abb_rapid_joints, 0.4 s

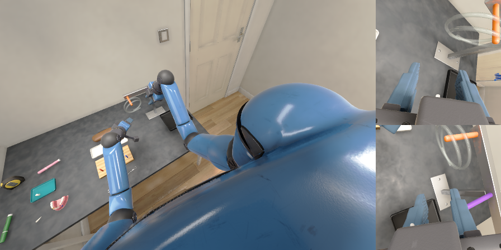R joints 6 30 107 21 -104 -80, 654 -195 1087, 54 29 -79, 84 -16 51, 34. L joints -20 17 98 8 -61 36, 656 -20 986, 72 -39 -57, 2 -81 58, 54. Torso joints 687. Base. Camera 87 -44 1602, 46 -35 -82, -61 -80 0
T_ROB_R: MoveAbsJ [5.7,30.2,106.9,20.8,-103.7,-80.3], vmax, fine, tool0;
T_ROB_R: g_MoveTo 34.5;
T_ROB_L: MoveAbsJ [-19.7,16.5,98.5,8.1,-60.7,36.1], vmax, fine, tool0;
T_ROB_L: g_MoveTo 53.5;
Set_torso [686.8];
Set_base [0.0,0.0,0.0];

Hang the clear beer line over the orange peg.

T_ROB_R: MoveAbsJ [5.8,30.3,106.8,21.2,-103.8,-80.8], vmax, fine, tool0;
T_ROB_L: MoveAbsJ [-19.7,16.6,98.4,8.1,-60.7,36.1], vmax, fine, tool0;
Set_base [0.0,-0.1,0.0];
